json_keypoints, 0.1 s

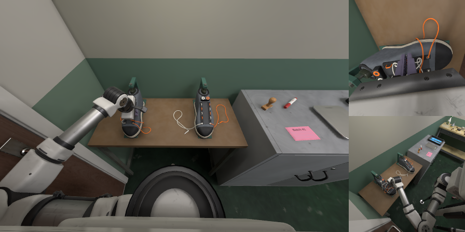R 667 222 112, 43 0 -90, -90 -1 -43, 5. Base. Camera 246 1 605, 63 1 -77, 1 -100 0
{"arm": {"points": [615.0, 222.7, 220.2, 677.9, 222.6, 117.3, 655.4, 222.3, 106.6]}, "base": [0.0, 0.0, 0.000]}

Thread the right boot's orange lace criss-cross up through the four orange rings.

{"arm": {"points": [615.1, 221.7, 220.3, 675.7, 221.6, 116.2, 657.6, 221.3, 107.6]}}
